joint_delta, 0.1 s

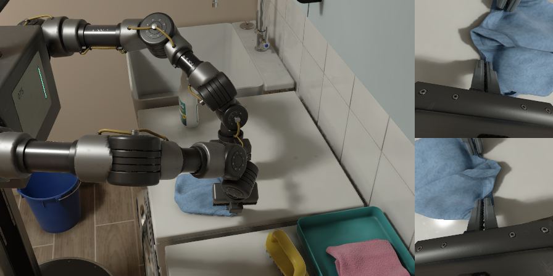R joints 98 14 -129 68 -33 39 -115, 630 -98 20, -9 46 -88, 99 10 -5, 4. L joints 98 -5 -127 56 -51 33 79, 626 6 18, -4 -19 -98, -99 -13 6, 2. Torso joints 704. Base. Camera 613 -1078 995, -3 80 -61, 100 2 -3

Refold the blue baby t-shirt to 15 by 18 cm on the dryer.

R515509505521498496501502 L519512511531491488504503 B500500500
